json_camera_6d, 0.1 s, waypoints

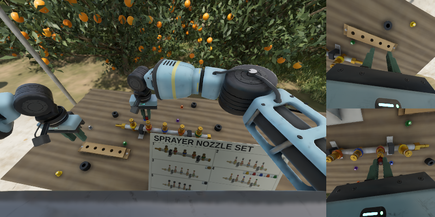R -81 39 537, 0 69 72, -100 0 0, 14. L -348 120 446, 0 69 72, -100 -1 0, 34. Base. Camera 571, 0 -69 -72
{"right": {"position": [-0.081, 0.039, 0.537], "rotation": [0.001, 0.719, -0.695, -1.000, 0.004, 0.002], "gripper": 0.014}, "left": {"position": [-0.348, 0.120, 0.446], "rotation": [-0.008, 0.720, -0.694, -1.000, -0.009, 0.002], "gripper": 0.034}, "base": [0.000, 0.000, 0.000]}

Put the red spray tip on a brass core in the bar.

{"right": {"position": [-0.080, 0.055, 0.554], "rotation": [0.001, 0.719, -0.695, -1.000, 0.004, 0.003], "gripper": 0.000}, "left": {"position": [-0.348, 0.120, 0.446], "rotation": [-0.019, 0.721, -0.693, -1.000, -0.013, 0.014], "gripper": 0.034}, "base": [0.000, 0.000, 0.000]}
